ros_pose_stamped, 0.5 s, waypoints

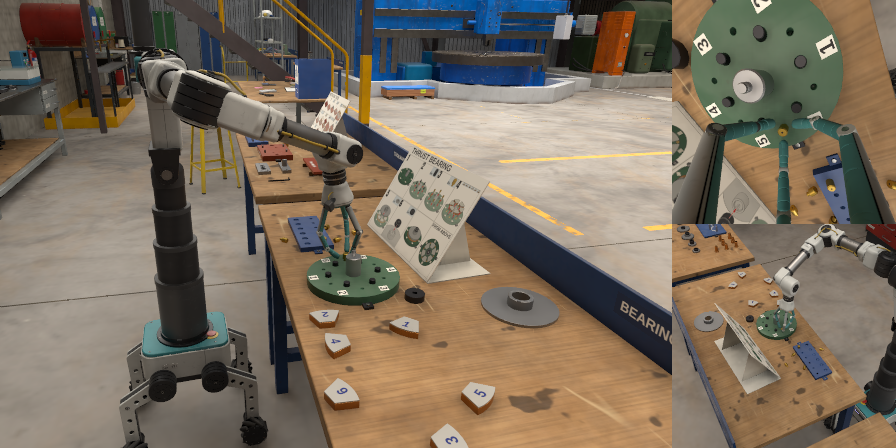R 449 -466 868, 14 -1 -99, -50 87 -8, 31, tips 0 -22 199, 18 10 199, -20 11 199. Base. Camera 66 -1620 1434, 27 89 -37, 96 -29 1
pose: {position: {x: 0.4489, y: -0.4656, z: 0.8683}, orientation: {x: -0.259, y: 0.963, z: -0.024, w: 0.067}}
gripper: {position: 0.0308}
thumb: {thumb_x: 0.0000, thumb_y: -0.0218, thumb_z: 0.1995}
index: {index_x: 0.0177, index_y: 0.0102, index_z: 0.1992}
middle: {middle_x: -0.0204, middle_y: 0.0110, middle_z: 0.1994}
base: {forward: 0.0000, left: 0.0000, turn_left: 0.000}

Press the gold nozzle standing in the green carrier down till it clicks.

pose: {position: {x: 0.4519, y: -0.4628, z: 0.8822}, orientation: {x: -0.260, y: 0.966, z: 0.003, w: 0.000}}
gripper: {position: 0.0320}
thumb: {thumb_x: 0.0000, thumb_y: -0.0228, thumb_z: 0.1995}
index: {index_x: 0.0190, index_y: 0.0110, index_z: 0.1990}
middle: {middle_x: -0.0199, middle_y: 0.0108, middle_z: 0.1994}
base: {forward: 0.0002, left: -0.0001, turn_left: 0.000}
